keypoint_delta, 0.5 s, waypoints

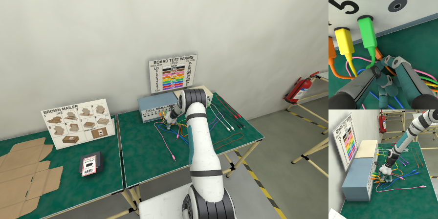R 23 867 770, -31 87 37, 54 48 -69, 39, tips 0 28 100, 6 -2 146, 16 22 109, -16 22 108, -6 -1 145. Base. Camera 1731, 0 68 73, 100 0 0

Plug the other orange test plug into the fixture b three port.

R549499496498499501503503495t500501500i498500498m499500500r501500500l504500496 B500500500
